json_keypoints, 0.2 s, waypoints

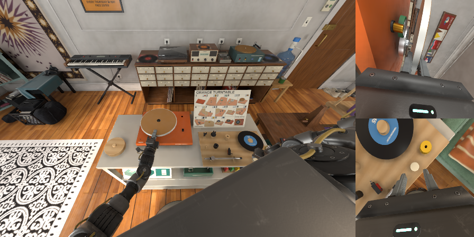R 186 -603 78, 17 -30 -94, -87 -49 0, 44. L 611 -82 109, 85 -52 -2, 2 -1 100, 14. Base. Head -24 49. Camera 123 -32 790, 60 -27 -75, -41 -91 0
{"right": {"points": [165.6, -566.4, 190.7, 214.0, -586.9, 78.2, 158.5, -618.3, 78.2]}, "left": {"points": [508.7, -19.3, 111.1, 611.6, -81.7, 125.6, 611.0, -81.4, 91.6]}, "base": [0.0, 0.0, 0.000], "head": [-0.419, 0.854]}

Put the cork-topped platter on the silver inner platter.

{"right": {"points": [165.2, -565.9, 191.0, 213.7, -586.5, 78.6, 158.2, -617.8, 78.4]}, "left": {"points": [507.1, -20.1, 88.8, 609.6, -82.4, 99.6, 609.8, -82.4, 79.6]}}
